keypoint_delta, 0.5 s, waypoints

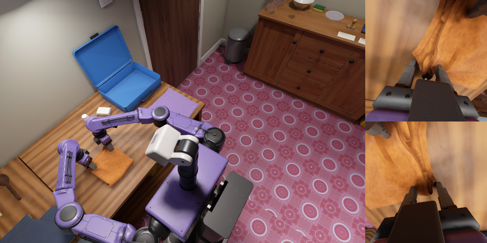R -465 1058 541, 2 100 -9, -73 7 68, 51. L -545 1059 422, 9 100 -4, 93 -10 -36, 52. Base. Camera 1085, -3 83 55, 100 3 0

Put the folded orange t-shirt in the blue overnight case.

R500507500500500500500500500 L500507500500500500500500500 B500500500
